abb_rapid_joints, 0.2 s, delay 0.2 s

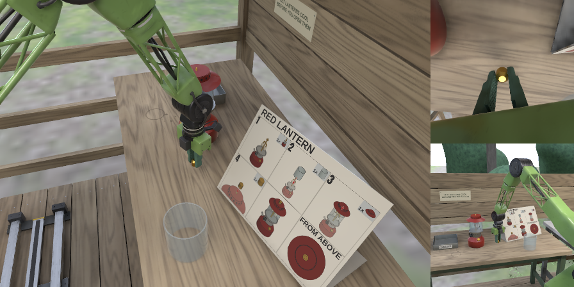R joints 3 49 105 0 26 -2, 851 -46 33, -1 0 -100, -3 -100 0, 22. Torso joints 632. Camera 368 -642 800, 52 54 -66, 72 -69 0
MoveAbsJ [3.4,49.1,105.1,0.2,26.3,-1.9], vmax, fine, tool0;
g_MoveTo 21.8;
Set_torso [632.0];

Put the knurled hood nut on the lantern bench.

MoveAbsJ [3.3,49.6,105.3,-0.4,25.3,0.3], vmax, fine, tool0;
g_MoveTo 0.0;
